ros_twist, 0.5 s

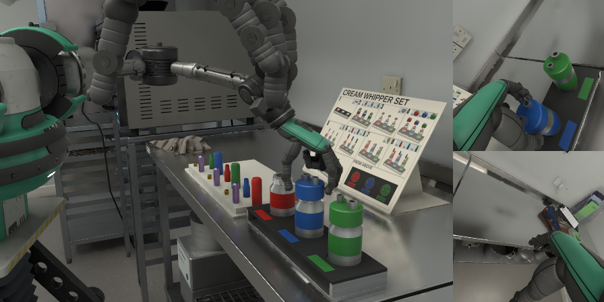R 339 -403 398, -1 0 -100, 98 -19 -1, 96, tips 15 -12 123, 21 106 124, 4 106 125, -13 107 122, -28 104 102. L 552 118 140, -1 -1 -100, -96 29 1, 62, tips 15 -8 124, 24 -85 125, 7 -85 126, -10 -40 66, -21 -39 59. Base. Camera 351 -692 426, 5 97 -25, 100 -6 -3

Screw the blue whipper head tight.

right_twist: {linear: {x: 0.000, y: 0.000, z: 0.000}, angular: {x: 0.00, y: 0.00, z: 0.00}}
right_gripper: {position: 0.096}
right_thumb: {thumb_x: 0.000, thumb_y: 0.000, thumb_z: 0.000}
right_index: {index_x: 0.000, index_y: 0.000, index_z: 0.000}
right_middle: {middle_x: 0.000, middle_y: 0.000, middle_z: 0.000}
right_ring: {ring_x: 0.000, ring_y: 0.000, ring_z: 0.000}
right_little: {little_x: 0.000, little_y: 0.000, little_z: 0.000}
left_twist: {linear: {x: 0.002, y: -0.001, z: 0.000}, angular: {x: 0.00, y: -0.01, z: 2.03}}
left_gripper: {position: 0.062}
left_thumb: {thumb_x: 0.000, thumb_y: 0.000, thumb_z: 0.000}
left_index: {index_x: 0.000, index_y: 0.000, index_z: 0.000}
left_middle: {middle_x: 0.000, middle_y: 0.000, middle_z: 0.000}
left_ring: {ring_x: 0.000, ring_y: 0.000, ring_z: 0.000}
left_little: {little_x: 0.000, little_y: 0.000, little_z: 0.000}
cmd_vel: {linear: {x: 0.000, y: 0.000}, angular: {z: 0.000}}
